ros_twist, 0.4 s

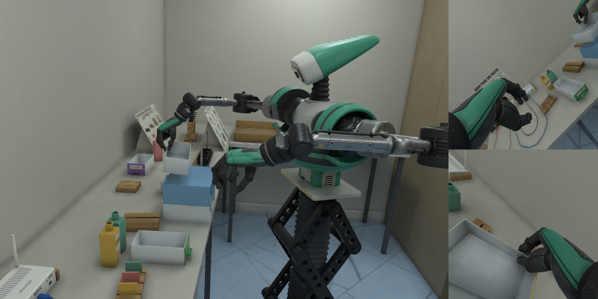R 509 -321 278, -2 0 -100, 98 -18 -2, 0, tips 15 41 124, 23 53 125, 6 54 124, -10 43 56, -22 42 51. L 426 337 370, 30 -18 -94, -78 53 -35, 26, tips 15 -26 124, 24 -67 125, 6 -67 125, -10 -40 66, -21 -39 59. Base. Camera 662 1141 719, -25 -92 -29, -97 25 4

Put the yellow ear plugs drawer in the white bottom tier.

right_twist: {linear: {x: 0.000, y: 0.000, z: 0.000}, angular: {x: 0.00, y: 0.00, z: 0.00}}
right_gripper: {position: 0.000}
right_thumb: {thumb_x: 0.000, thumb_y: 0.000, thumb_z: 0.000}
right_index: {index_x: 0.000, index_y: 0.000, index_z: 0.000}
right_middle: {middle_x: 0.000, middle_y: 0.000, middle_z: 0.000}
right_ring: {ring_x: 0.000, ring_y: 0.000, ring_z: 0.000}
right_little: {little_x: 0.000, little_y: 0.000, little_z: 0.000}
left_twist: {linear: {x: 0.000, y: 0.000, z: 0.000}, angular: {x: 0.00, y: 0.00, z: 0.00}}
left_gripper: {position: 0.026}
left_thumb: {thumb_x: 0.000, thumb_y: 0.000, thumb_z: 0.000}
left_index: {index_x: 0.000, index_y: 0.000, index_z: 0.000}
left_middle: {middle_x: 0.000, middle_y: 0.000, middle_z: 0.000}
left_ring: {ring_x: 0.000, ring_y: 0.000, ring_z: 0.000}
left_little: {little_x: 0.000, little_y: 0.000, little_z: 0.000}
cmd_vel: {linear: {x: -0.062, y: 0.201}, angular: {z: -0.412}}
